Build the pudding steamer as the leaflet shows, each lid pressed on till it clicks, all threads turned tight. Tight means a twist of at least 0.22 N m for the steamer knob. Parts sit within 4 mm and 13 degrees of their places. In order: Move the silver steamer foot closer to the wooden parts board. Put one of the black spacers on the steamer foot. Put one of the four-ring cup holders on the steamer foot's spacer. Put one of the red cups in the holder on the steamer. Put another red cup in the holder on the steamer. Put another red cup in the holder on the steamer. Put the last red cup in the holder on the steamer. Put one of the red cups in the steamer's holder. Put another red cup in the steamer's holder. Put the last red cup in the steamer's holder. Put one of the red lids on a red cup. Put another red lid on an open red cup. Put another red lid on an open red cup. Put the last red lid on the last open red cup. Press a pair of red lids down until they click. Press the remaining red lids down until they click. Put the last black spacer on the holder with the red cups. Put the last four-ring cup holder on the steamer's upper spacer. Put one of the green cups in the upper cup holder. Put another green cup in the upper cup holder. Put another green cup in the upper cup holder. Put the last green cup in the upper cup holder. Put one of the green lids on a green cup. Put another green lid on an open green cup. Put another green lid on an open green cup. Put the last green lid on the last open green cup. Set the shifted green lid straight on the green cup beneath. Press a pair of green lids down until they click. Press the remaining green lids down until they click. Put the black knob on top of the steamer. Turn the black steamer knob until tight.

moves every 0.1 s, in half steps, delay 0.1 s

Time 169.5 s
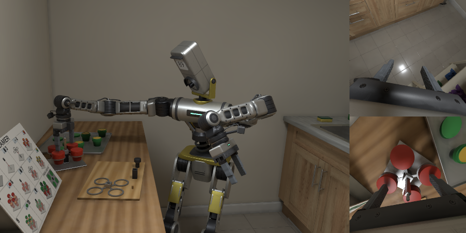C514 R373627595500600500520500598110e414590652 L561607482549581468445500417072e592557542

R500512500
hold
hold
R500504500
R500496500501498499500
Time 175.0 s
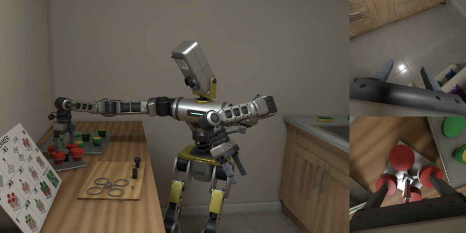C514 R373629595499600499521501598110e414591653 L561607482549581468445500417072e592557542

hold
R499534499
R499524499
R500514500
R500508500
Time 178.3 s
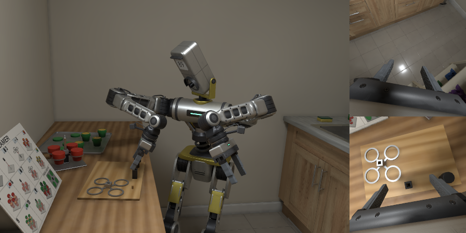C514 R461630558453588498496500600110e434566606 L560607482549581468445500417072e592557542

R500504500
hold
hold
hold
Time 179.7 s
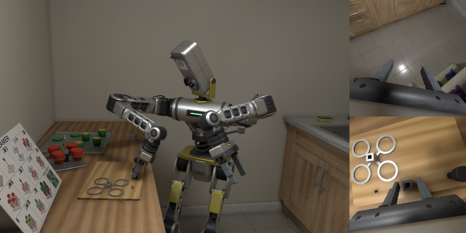C514 R462642558453588499497500600044e435573603 L561607482549581468445500417072e592557542

R500500500500500500460
R500500500500500500460
R500500500500500500461
hold
R500486500
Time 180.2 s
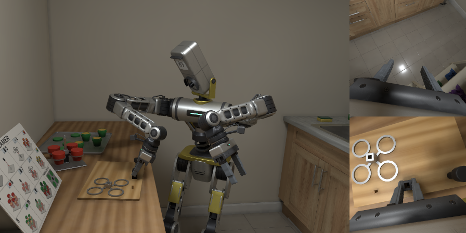C514 R462642558453588499497500600021e435573603 L561607482549581468445500417072e592557542

R497460500
R478438509500496500500
R443432523500490500500
R413438534500484500500
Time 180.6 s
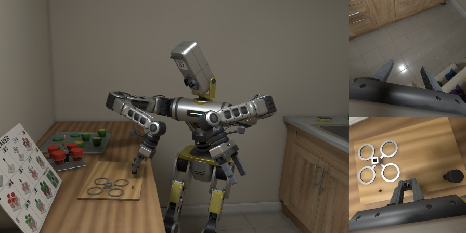C514 R460635558453588498496500600021e433569606 L561607482549581468445500417072e592557542

R399448540500482500500e441480607
R394454543500482500500e448490613
R394456543500482500500
R392456541500480500500
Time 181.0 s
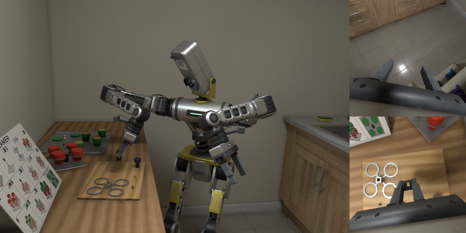C514 R440623566454588492484500599021e421565627 L561607482549581468445500417072e592557542

R392454541500480500500
R391454543501480501500
R391454543501480501500
R394456543500480500500
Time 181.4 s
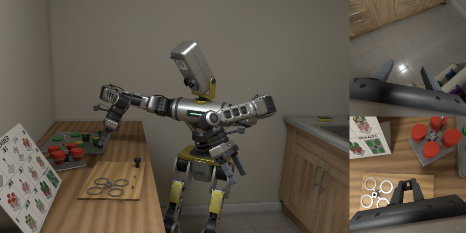C514 R417613576456588486470500595021e415570651 L561607482549581468445500417072e592557542

R394456543499480501500
R392454541499480501500
R392454541501480501500
R395464541501482501500
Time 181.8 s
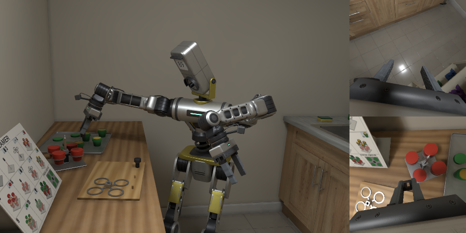C514 R394603585458588479456501590021e415576666 L561607482549581468445500417072e592557542

R399478540499482501500
R420504532499484501500
R458532518
R487540505
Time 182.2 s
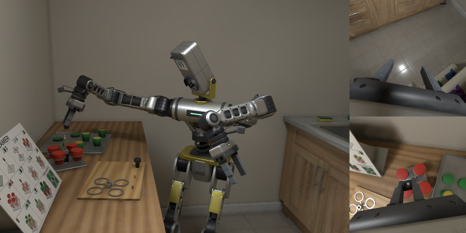C514 R374599594461588474445501584021e416579671 L561607482549581468445500417072e592557542

R499526499
R500512500
hold
hold
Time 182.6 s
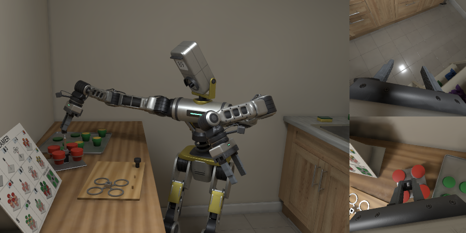C514 R372605594461588474445500583021e416581673 L561607482549581468445500417072e592557542

R501500499
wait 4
R500502500
R500508503
R500518503
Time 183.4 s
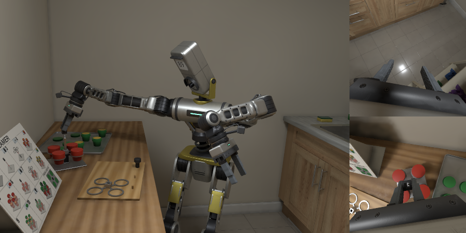C514 R372605594461588474444500583021e416581673 L561607482549581468445500417072e592557542

R500526500
R500530500
R500530500
R500518500
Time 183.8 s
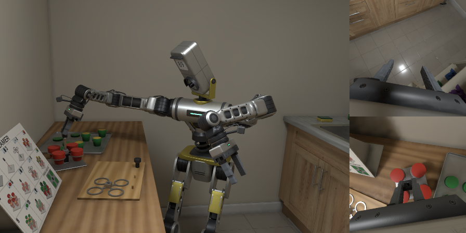C514 R372611594461588474444500583021e417582674 L561607482549581468445500417072e592557542

hold
R499502501
hold
R499504501
R499522501
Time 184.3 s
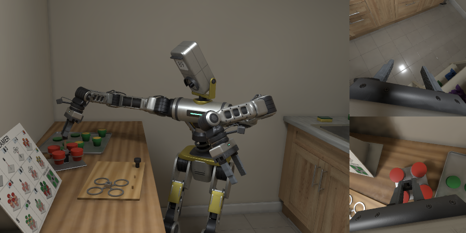C514 R372612594461588473444500583021e417583675 L561607482549581468445500417072e592557542

R499544501
R499554501
R499550501
R499540501
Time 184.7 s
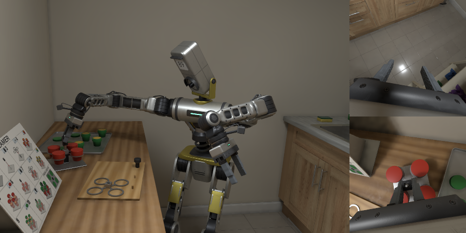C514 R372621594461588474444500583021e417584676 L561607482549581468445500417072e592557542

R500532503
hold
R499506501
hold
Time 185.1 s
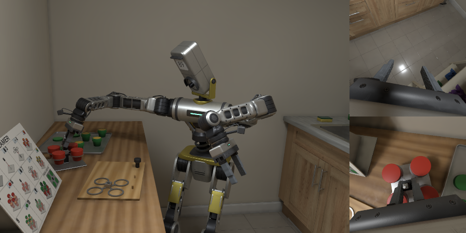C514 R372626594461588474444500583021e418585677 L561607482549581468445500417072e592557542

hold
R497502503500500500524
hold
R499502501
hold
